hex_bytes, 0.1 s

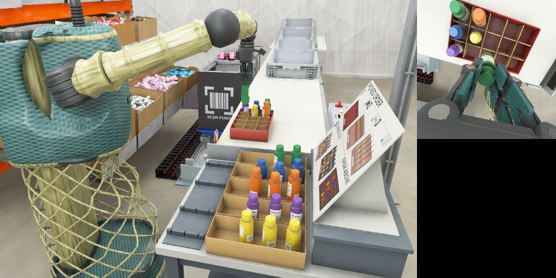R 168 380 1525, -1 100 0, -26 0 -96, 24. Base. Camera 631, -1 41 91, 100 2 0

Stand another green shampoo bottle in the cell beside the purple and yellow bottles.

7C975A87F800800800FFF800800800
